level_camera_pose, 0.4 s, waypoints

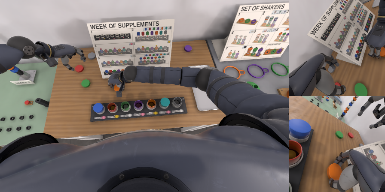R -159 659 312, 0 100 0, -93 0 37, 43, tips 15 17 124, 24 75 125, 6 76 125, -10 40 63, -21 39 57. L -345 522 382, 0 100 0, -57 0 -82, 58, tips 15 -10 124, 24 -83 126, 6 -83 125, -10 -40 66, -21 -39 60. Base. Head -6 69. Camera 674, 0 93 36, 100 0 0
R460665328500600500407500537043t500500500i500500500m500500500r500500500l500500500 L414630346500600500443500418058t500500500i500500500m500500500r500500500l500500500 B500500500 E500500

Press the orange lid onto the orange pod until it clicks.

R463657326500600500408500539028t503535489i498481496m500481494r500500496l500500497 Ll501500499
